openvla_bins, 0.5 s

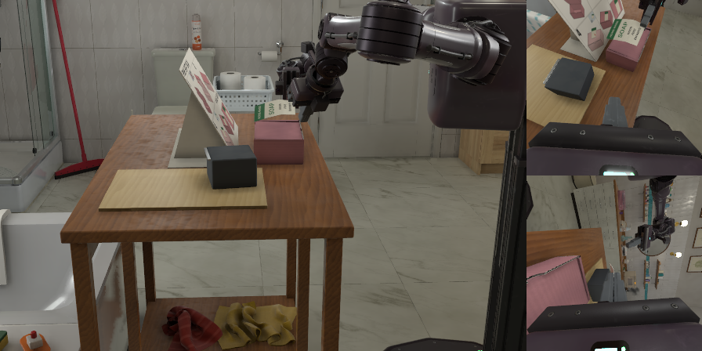R 78 -206 1835, -1 48 -88, 0 -88 -48, 0. L 96 -140 1567, -22 51 83, 94 -11 32, 0. Base. Camera 1356, 0 -95 -32

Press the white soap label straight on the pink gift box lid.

128 128 128 128 128 128 1 128 128 128 128 128 128 0 133 79 129
